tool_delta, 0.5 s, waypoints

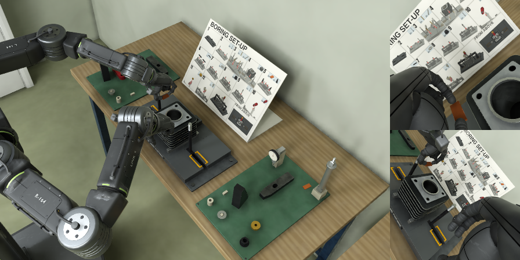R -105 903 745, 0 100 0, 53 0 85, 33, tips 13 16 104, 20 62 105, 5 63 105, -8 34 56, -18 33 50. L -103 993 1006, 1 100 1, -79 1 -61, 14, tips 14 -20 91, 15 -56 92, 5 -38 54, -8 -35 48, -18 -34 44. Base. Camera 1162, 0 76 65, 100 0 0

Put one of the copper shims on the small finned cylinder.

R501500500500500500501t500500500i500500500m500500500r500500500l500500500 L521507536500500500486t500496498i501505498m500500500r500501501l500500500 B500500500
